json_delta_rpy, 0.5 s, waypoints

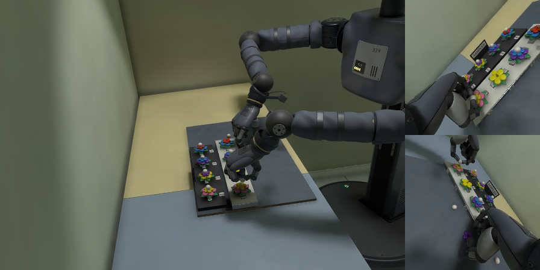R 543 -100 34, 0 0 -100, 95 30 0, 16, tips 17 25 106, 17 69 108, 7 43 74, -10 40 66, -21 39 60. L 691 120 65, -1 0 -100, -83 56 0, 3, tips 18 -33 107, 18 -58 108, 7 -44 67, -10 -41 59, -21 -40 54. Camera 1059 810 667, -31 -82 -49, -91 40 -9

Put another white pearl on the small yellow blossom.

{"right": {"position": {"x": -1.1, "y": 0.0, "z": -4.4}, "rotation": {"roll": 0.0, "pitch": 0.1, "yaw": -0.1}, "thumb": {"thumb_x": -0.7, "thumb_y": -0.1, "thumb_z": 0.5}, "index": {"index_x": 0.1, "index_y": -0.2, "index_z": -0.1}, "middle": {"middle_x": 0.0, "middle_y": 0.1, "middle_z": -0.6}, "ring": {"ring_x": 0.0, "ring_y": -0.3, "ring_z": -0.4}, "little": {"little_x": 0.2, "little_y": -0.1, "little_z": -0.1}}, "left": {"position": {"x": 5.8, "y": 0.2, "z": 0.3}, "rotation": {"roll": 0.0, "pitch": -0.2, "yaw": 0.3}, "grip": 0.01, "thumb": {"thumb_x": 0.1, "thumb_y": -2.1, "thumb_z": -1.5}, "index": {"index_x": 0.5, "index_y": 3.7, "index_z": -2.1}, "middle": {"middle_x": 0.0, "middle_y": 0.4, "middle_z": 0.1}, "ring": {"ring_x": 0.2, "ring_y": -0.2, "ring_z": 0.3}, "little": {"little_x": 0.3, "little_y": -0.1, "little_z": 0.3}}}
